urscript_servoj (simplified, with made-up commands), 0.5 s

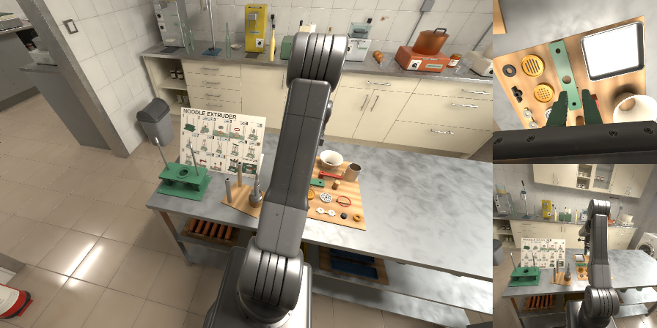R joints 3 48 76 0 57 -82, 612 -97 160, -1 0 -100, 98 -20 -1, 20. Torso joints 538. Base. Head 13 45. Camera -88 18 762, 69 16 -71, 23 -97 0
servoj([0.0562, 0.8304, 1.3264, -0.0017, 0.9900, -1.4296])
rq_move(208)
set_torso([0.538])
set_base([0.000, 0.000, 0.0000])
set_head([0.2316, 0.7845])

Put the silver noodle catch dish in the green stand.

servoj([0.0164, 1.0097, 1.2605, 0.0007, 0.8694, -1.5554])
set_base([0.000, 0.000, -0.0002])
